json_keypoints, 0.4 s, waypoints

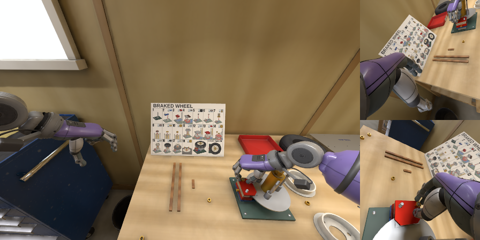R 441 -249 914, 0 0 -100, 51 86 0, 17, tips 15 30 125, 24 63 126, 6 63 125, -10 40 65. L 422 270 1067, 0 0 -100, -70 71 0, 75, tips 15 -2 125, 24 -92 126, 7 -92 126, -10 -40 66. Base. Head 1 33. Camera 160 2 1373, 84 2 -54, 2 -100 0
{"right": {"points": [440.9, -248.7, 1034.0, 431.4, -264.6, 914.0, 450.6, -232.5, 914.1], "thumb": [14.8, 30.4, 124.6], "index": [23.9, 62.9, 125.5], "middle": [6.4, 62.6, 124.9], "ring": [-9.9, 40.4, 64.6]}, "left": {"points": [421.5, 270.5, 1187.5, 388.5, 303.9, 1067.4, 455.0, 236.7, 1067.6], "thumb": [15.4, -2.1, 124.5], "index": [24.2, -91.7, 125.7], "middle": [6.5, -91.6, 125.6], "ring": [-9.8, -40.0, 65.7]}, "base": [0.0, 0.0, 0.000], "head": [0.020, 0.573]}

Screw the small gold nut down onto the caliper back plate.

{"right": {"points": [441.2, -247.3, 1034.4, 447.7, -264.3, 914.3, 435.5, -229.1, 914.5], "thumb": [14.8, 29.8, 123.9], "index": [23.9, 63.1, 125.5], "middle": [6.4, 62.4, 124.9], "ring": [-9.9, 40.4, 64.9]}, "left": {"points": [421.7, 270.4, 1187.5, 388.7, 303.8, 1067.4, 455.0, 236.8, 1067.6], "index": [24.2, -91.8, 125.7], "middle": [6.5, -91.8, 125.6], "ring": [-9.8, -40.1, 65.1]}, "base": [0.0, -0.2, 0.000], "head": [0.022, 0.570]}
